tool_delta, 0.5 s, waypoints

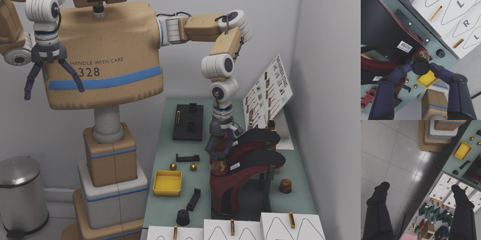R -348 596 1151, 0 100 0, 94 0 33, 126, tips 0 -74 146, 0 74 147. L 132 854 1215, 0 100 0, -76 0 -65, 32, tips 0 24 146, 0 -24 146. Base. Camera 1106, 0 51 86, 100 -1 0

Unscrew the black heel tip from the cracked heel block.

R500500500500500500500 L500500500500500369485t500486496i500519494 B500500500
